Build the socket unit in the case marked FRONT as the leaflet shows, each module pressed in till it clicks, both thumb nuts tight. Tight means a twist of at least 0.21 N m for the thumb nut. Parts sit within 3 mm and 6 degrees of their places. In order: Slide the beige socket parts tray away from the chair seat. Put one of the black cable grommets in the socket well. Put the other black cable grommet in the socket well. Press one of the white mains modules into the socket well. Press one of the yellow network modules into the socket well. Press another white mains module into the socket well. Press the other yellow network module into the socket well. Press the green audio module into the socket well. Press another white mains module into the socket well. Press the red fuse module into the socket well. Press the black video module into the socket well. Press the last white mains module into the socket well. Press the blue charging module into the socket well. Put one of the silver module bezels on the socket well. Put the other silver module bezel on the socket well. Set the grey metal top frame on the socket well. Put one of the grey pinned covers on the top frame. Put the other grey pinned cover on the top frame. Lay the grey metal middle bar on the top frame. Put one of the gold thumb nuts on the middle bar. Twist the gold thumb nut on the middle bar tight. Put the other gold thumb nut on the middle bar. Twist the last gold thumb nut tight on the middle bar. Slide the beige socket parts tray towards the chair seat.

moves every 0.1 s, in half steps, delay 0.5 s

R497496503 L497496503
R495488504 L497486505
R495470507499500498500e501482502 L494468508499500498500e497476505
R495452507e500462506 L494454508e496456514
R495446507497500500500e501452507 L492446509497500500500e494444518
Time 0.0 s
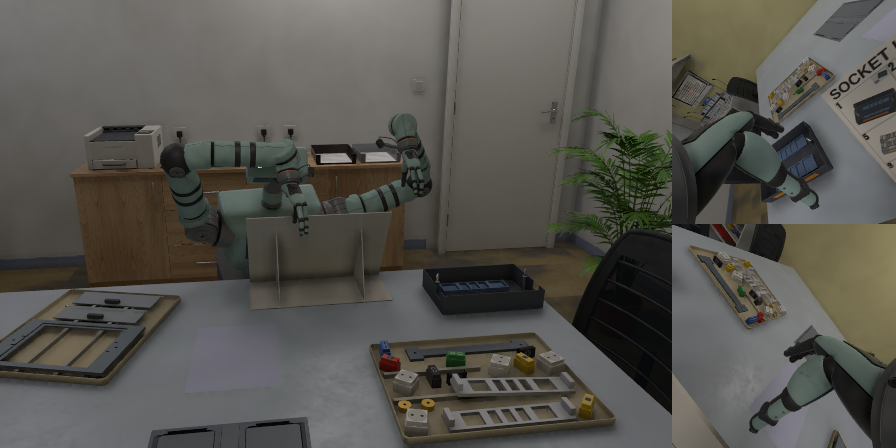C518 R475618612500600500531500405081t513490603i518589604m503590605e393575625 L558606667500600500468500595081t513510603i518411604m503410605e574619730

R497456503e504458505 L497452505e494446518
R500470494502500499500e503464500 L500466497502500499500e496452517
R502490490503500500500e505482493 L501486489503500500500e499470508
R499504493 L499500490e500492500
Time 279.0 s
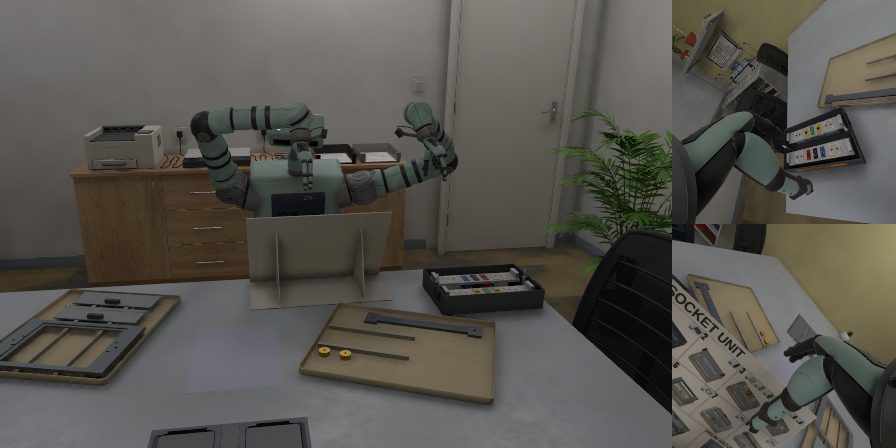C518 R479597647500600500513500401081t513490603i518589604m503590605e402561680 L576597668500600500439500579044t513499604i513423605m505463562e596599734

R497444508e503450516 L495442510e497444508
R497444505e505450515 L495440504e494442502
R497454500e503456510 L497452497e496448501
R499462493e504460507 L498460494e497452505
R499472493e504462505 L498470494e498454510
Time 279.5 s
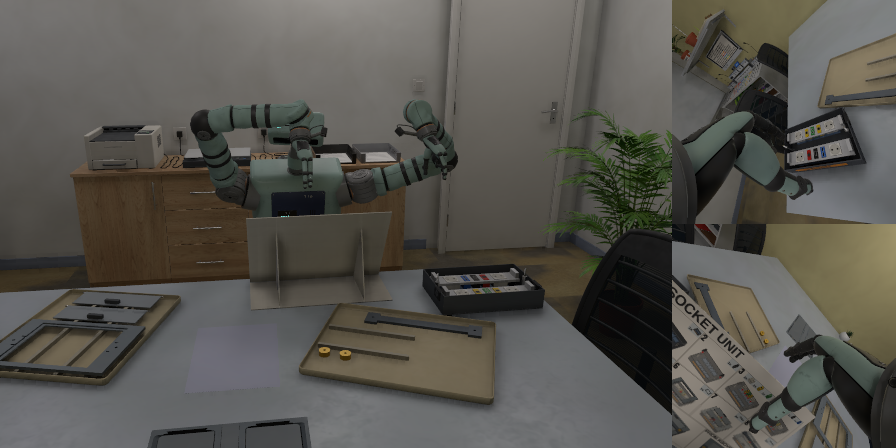C518 R479594647500600500513500401081t513490603i518589604m503590605e402558681 L576595669500600500439500579044t513499604i513423605m505463562e596596736

R498484494502500499500e502472499 L497482497500502500500e499462511
R497496497 L497494500e500482506
L497500500500500500500e500500497
Le499504493
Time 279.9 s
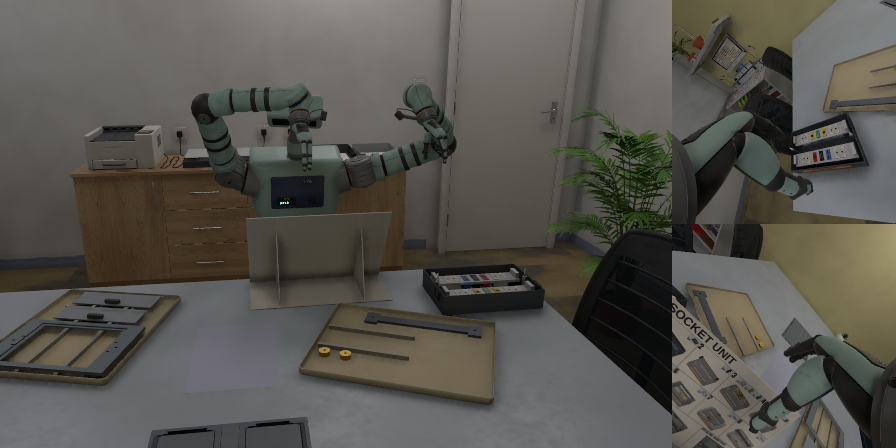C518 R479582649500600499513499401081t513490603i518589604m503590605e402547685 L576583670500600499439501579044t513499604i513423605m505463562e595583738

R497494500500500500500
hold
L497492505 B500499500
B501494500
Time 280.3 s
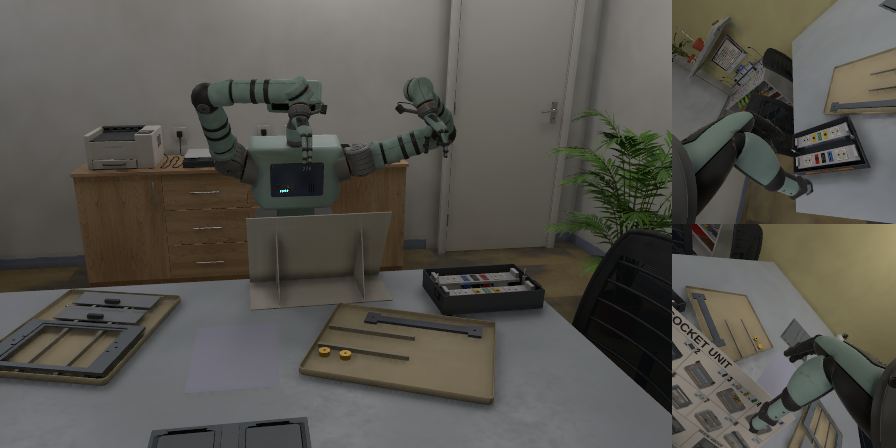C518 R479579647500600500513500401081t513490603i518589604m503590605e402540686 L576579669500600500439500579044t513499604i513423605m505463562e594575741

B503487499
R492498499 B506480498
B508474497
B509467496
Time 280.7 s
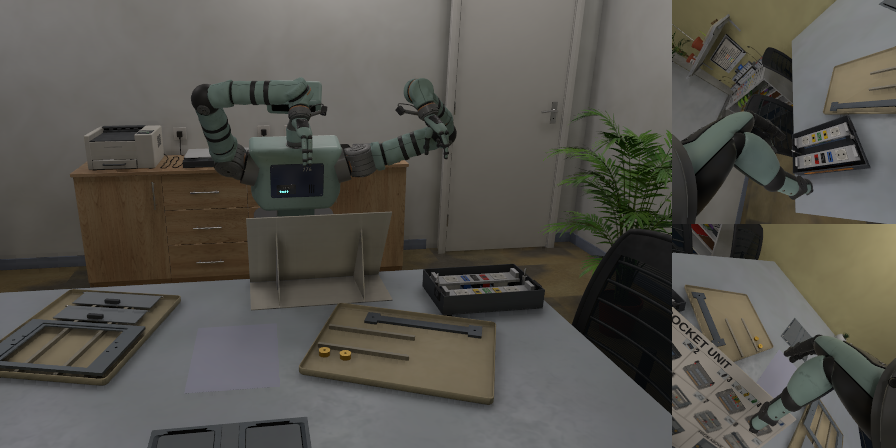C518 R479579646500600500513500401081t513490603i518589604m503590605e402541686 L576580668500600500439500579044t513499604i513423605m505463562e594576741

B510461496
B512455496
B513450495
B514445494
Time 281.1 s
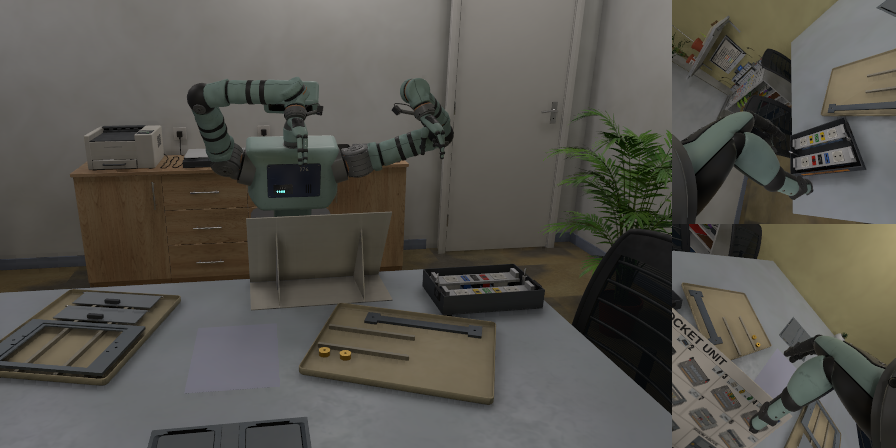C518 R475579645500600500512500401081t513490603i518589604m503590605e397541684 L572580666500600500439500579044t513499604i513423605m505463562e589576738

B516442493
B517438493
B517435493
B518433493
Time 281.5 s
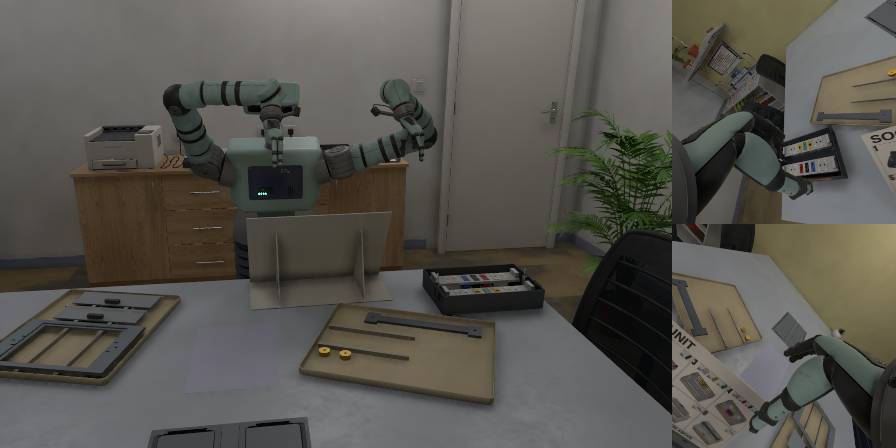C518 R457579638500600500511500401081t513490603i518589604m503590605e380541678 L554580658500600500440500580044t513499604i513423605m505463562e573576730

B518432493
B518431493
B518431493
B518432493
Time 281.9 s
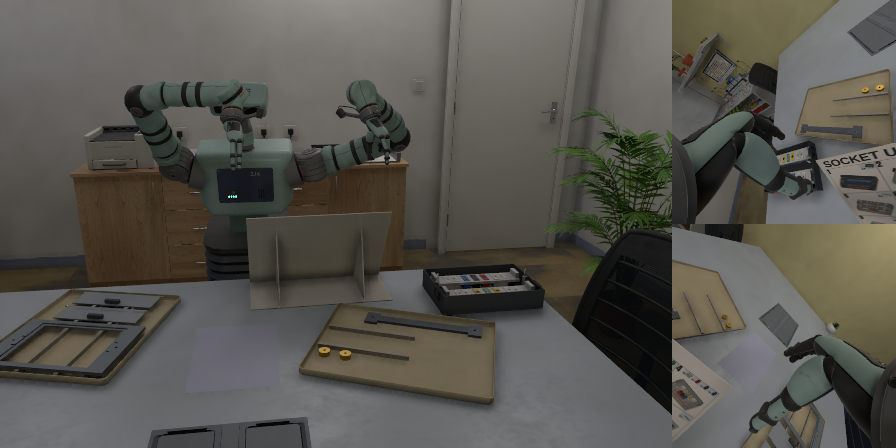C518 R430579628500600500509500400081t513490603i518589604m503590605e354541670 L527580646500600500442500581044t513499604i513423605m505463562e548576718

B518434493
B517437493
B516439494
B515442494
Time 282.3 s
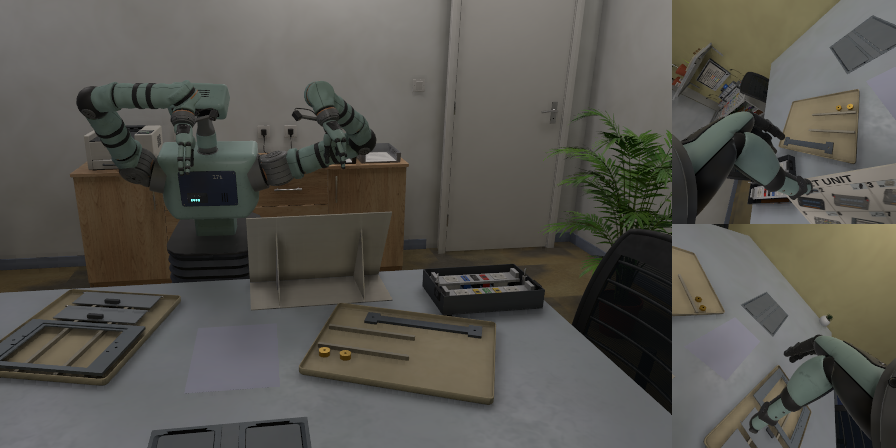C518 R398579617500600500507500400081t513490603i518589604m503590605e323541660 L496580633500600500444500583044t513499604i513423605m505463562e518576705

B514447495
B513452495
B511457495
B510464496
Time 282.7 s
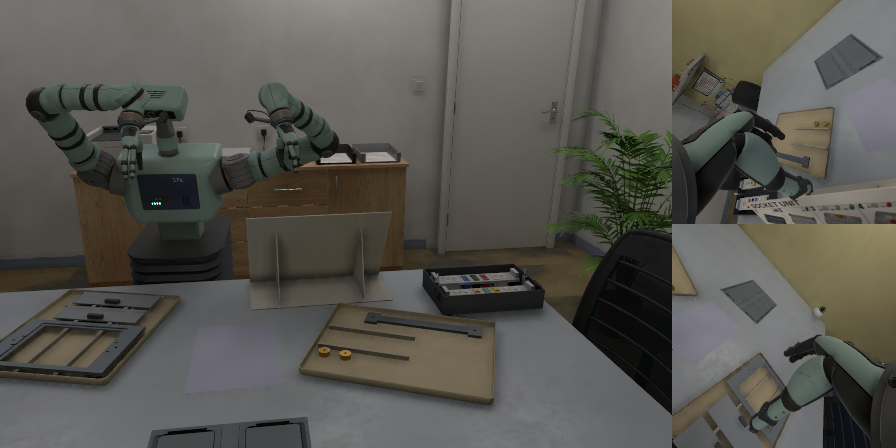C518 R366579607500600500505500400081t513490603i518589604m503590605e293541652 L465580621500600500445500584044t513499604i513423605m505463562e489576692

B508470497
B506476498
B505483498
B503490499
